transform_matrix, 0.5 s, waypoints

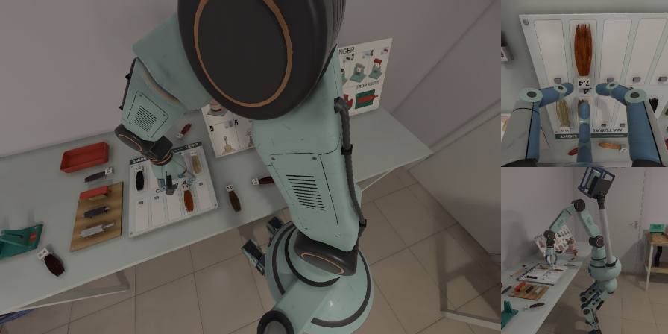R 383 176 71, 1 1 -100, 79 62 1, 35, tips 0 -27 145, 23 15 145, -19 11 144. Base. Camera 27 166 598, 39 -34 -86, -66 -75 0
matrix: -0.615 0.788 0.009 0.383 0.788 0.615 0.006 0.176 -0.001 0.011 -1.000 0.071; gripper: 0.035; thumb: 0.000 -0.027 0.145; index: 0.023 0.015 0.145; middle: -0.019 0.011 0.144
base: 0.000 0.000 0.000

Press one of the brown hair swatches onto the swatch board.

matrix: -0.600 0.732 0.323 0.381 0.795 0.591 0.136 0.176 -0.091 0.338 -0.937 0.129; gripper: 0.052; thumb: 0.000 -0.034 0.146; index: 0.030 0.017 0.147; middle: -0.029 0.017 0.146
